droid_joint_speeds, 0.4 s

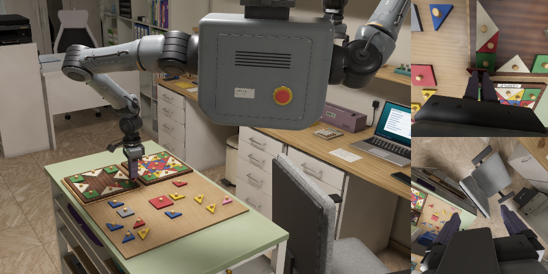R joints 140 29 -129 98 -75 40 149, 496 -219 531, 0 0 -100, 0 -100 0, 94. L joints 49 79 -94 99 -48 -14 52, 305 485 69, 0 0 -100, 80 60 0, 11. Torso joints 708. Base. Camera -1138 -34 866, 91 15 -39, 17 -99 2

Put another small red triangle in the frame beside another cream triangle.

[0.01, 0.00, 0.00, -0.01, -0.01, 0.01, -0.01, 0.00, 0.28, -0.11, -0.16, -0.65, -0.06, 0.41, -0.33, 1.00, -0.005, 0.000, 0.000, 0.000]
